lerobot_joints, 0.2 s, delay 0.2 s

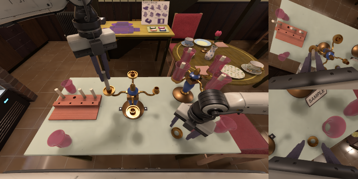R joints 89 60 -114 134 -108 73 121, 302 -228 51, 0 0 -100, -70 -71 0, 76. L joints 108 32 -91 97 -74 96 96, 448 123 276, 0 0 -100, 50 -87 0, 16. Torso joints 348. Base. Head 0 50. Camera 147 0 552, 64 0 -77, 0 -100 0
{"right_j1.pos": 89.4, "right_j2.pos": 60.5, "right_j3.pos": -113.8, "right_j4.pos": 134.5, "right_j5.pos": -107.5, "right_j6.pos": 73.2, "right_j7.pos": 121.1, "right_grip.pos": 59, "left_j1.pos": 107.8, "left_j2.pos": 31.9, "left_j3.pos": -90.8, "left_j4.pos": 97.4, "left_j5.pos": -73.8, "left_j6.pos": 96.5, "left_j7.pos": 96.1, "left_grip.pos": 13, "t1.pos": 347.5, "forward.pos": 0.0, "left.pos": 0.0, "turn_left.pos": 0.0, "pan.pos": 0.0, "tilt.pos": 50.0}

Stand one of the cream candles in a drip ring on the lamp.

{"right_j1.pos": 89.4, "right_j2.pos": 60.4, "right_j3.pos": -113.7, "right_j4.pos": 134.4, "right_j5.pos": -107.5, "right_j6.pos": 73.2, "right_j7.pos": 121.1, "right_grip.pos": 59, "left_j1.pos": 106.7, "left_j2.pos": 32.1, "left_j3.pos": -91.4, "left_j4.pos": 98.1, "left_j5.pos": -74.9, "left_j6.pos": 95.4, "left_j7.pos": 96.4, "left_grip.pos": 0, "t1.pos": 347.4, "forward.pos": 0.0, "left.pos": 0.0, "turn_left.pos": 0.0, "pan.pos": 0.0, "tilt.pos": 50.0}
